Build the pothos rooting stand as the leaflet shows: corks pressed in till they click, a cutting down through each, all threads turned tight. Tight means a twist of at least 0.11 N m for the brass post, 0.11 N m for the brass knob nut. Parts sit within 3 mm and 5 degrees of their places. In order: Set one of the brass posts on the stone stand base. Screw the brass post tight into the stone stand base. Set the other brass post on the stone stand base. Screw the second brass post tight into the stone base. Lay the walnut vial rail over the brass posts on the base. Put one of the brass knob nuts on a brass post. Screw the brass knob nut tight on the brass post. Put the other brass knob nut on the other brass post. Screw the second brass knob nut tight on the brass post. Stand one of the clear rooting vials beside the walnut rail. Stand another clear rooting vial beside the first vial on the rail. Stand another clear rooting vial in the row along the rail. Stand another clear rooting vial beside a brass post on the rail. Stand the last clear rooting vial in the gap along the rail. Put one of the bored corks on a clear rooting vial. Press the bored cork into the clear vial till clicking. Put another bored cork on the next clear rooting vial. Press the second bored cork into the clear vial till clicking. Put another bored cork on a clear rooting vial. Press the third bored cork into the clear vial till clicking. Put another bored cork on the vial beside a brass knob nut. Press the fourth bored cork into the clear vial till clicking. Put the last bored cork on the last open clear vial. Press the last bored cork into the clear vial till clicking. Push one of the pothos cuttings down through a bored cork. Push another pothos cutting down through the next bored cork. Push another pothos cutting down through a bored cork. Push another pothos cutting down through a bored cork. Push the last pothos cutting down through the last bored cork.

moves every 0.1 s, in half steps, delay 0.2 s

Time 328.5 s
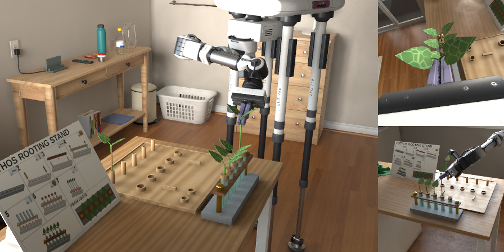C521 R551633600471563428407501537003e502589705

R500592500
R500598500
R500586500
R500562500
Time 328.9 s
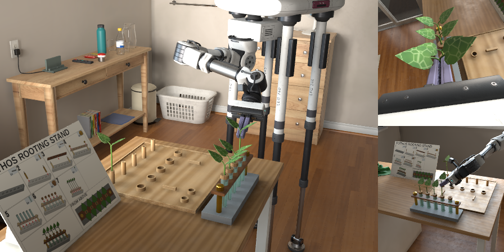C521 R551651600471563427407501537003e502597703

R498538499
R498518499
R500506500
Re503490499
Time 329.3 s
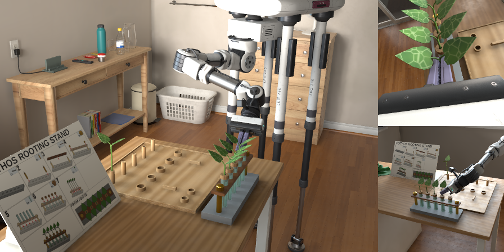C521 R551658600471563427407501537003e501603702

hold
hold
R499500502502500501500
R496502503
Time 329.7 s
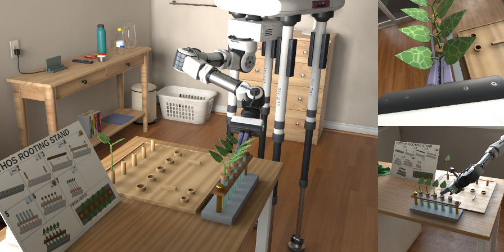C521 R551658600471563427407501537003e502601702

hold
R499504502500500500517
hold
hold
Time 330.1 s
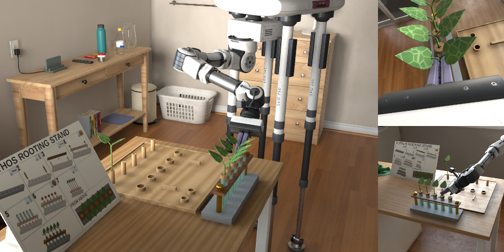C521 R551658601471563428407500537003e502601702

hold
hold
hold
hold
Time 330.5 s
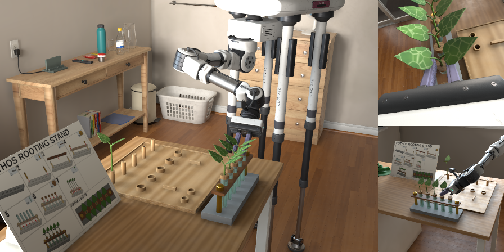C521 R551659601471563428407500537020e502601702

R505488512
R510476528500500500524
R514454551
R506440569
R473438572
